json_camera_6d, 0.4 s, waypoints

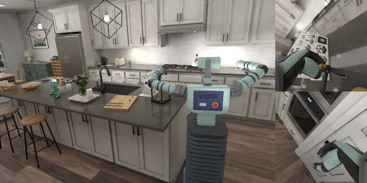R 1155 -116 1844, 6 95 31, 95 4 -30, 26, tips 13 19 105, 20 59 106, 6 58 105. L 268 -111 2159, 5 95 30, 4 30 -95, 13, tips 14 -28 104, 20 -53 105, 5 -53 105. Base. Camera 786, -6 -95 -31
{"right": {"position": [1.155, -0.116, 1.844], "rotation": [0.291, -0.319, 0.902, 0.955, 0.036, -0.295], "gripper": 0.026, "thumb": [0.013, 0.019, 0.105], "index": [0.020, 0.059, 0.106], "middle": [0.006, 0.058, 0.105]}, "left": {"position": [0.268, -0.111, 2.159], "rotation": [0.998, -0.062, 0.027, 0.044, 0.301, -0.953], "gripper": 0.013, "thumb": [0.014, -0.028, 0.104], "index": [0.020, -0.053, 0.105], "middle": [0.005, -0.053, 0.105]}, "base": [0.000, 0.000, 0.000]}

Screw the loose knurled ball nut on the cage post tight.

{"right": {"position": [1.155, -0.116, 1.844], "rotation": [0.291, -0.319, 0.902, 0.955, 0.035, -0.296], "gripper": 0.027, "thumb": [0.012, 0.019, 0.104], "index": [0.020, 0.059, 0.106], "middle": [0.006, 0.059, 0.105]}, "left": {"position": [0.267, -0.111, 2.159], "rotation": [0.738, 0.166, -0.654, -0.672, 0.263, -0.692], "gripper": 0.000, "thumb": [0.013, -0.036, 0.101], "index": [0.019, -0.050, 0.104], "middle": [0.005, -0.047, 0.103]}, "base": [0.000, 0.000, 0.000]}
